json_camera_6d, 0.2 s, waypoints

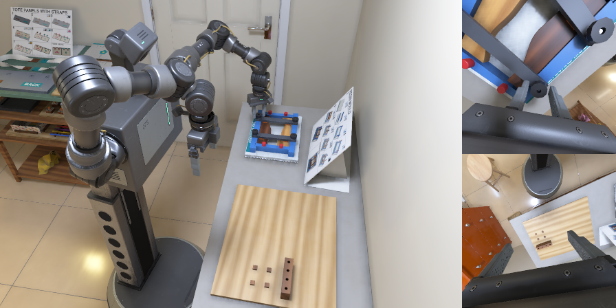R -75 11 1158, 1 74 67, 34 -64 69, 110. L 138 -196 1991, 1 74 67, -94 23 -23, 40. Base. Camera 1282, -1 -74 -67
{"right": {"position": [-0.075, 0.011, 1.158], "rotation": [-0.939, -0.223, 0.261, 0.343, -0.636, 0.691], "gripper": 0.110}, "left": {"position": [0.138, -0.196, 1.991], "rotation": [0.327, 0.633, -0.701, -0.945, 0.229, -0.234], "gripper": 0.040}, "base": [0.000, 0.000, 0.000]}

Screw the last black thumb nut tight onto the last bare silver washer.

{"right": {"position": [-0.075, 0.011, 1.158], "rotation": [-0.939, -0.223, 0.261, 0.343, -0.637, 0.691], "gripper": 0.110}, "left": {"position": [0.138, -0.196, 1.991], "rotation": [0.727, 0.456, -0.514, -0.687, 0.496, -0.531], "gripper": 0.040}, "base": [0.000, 0.000, 0.000]}
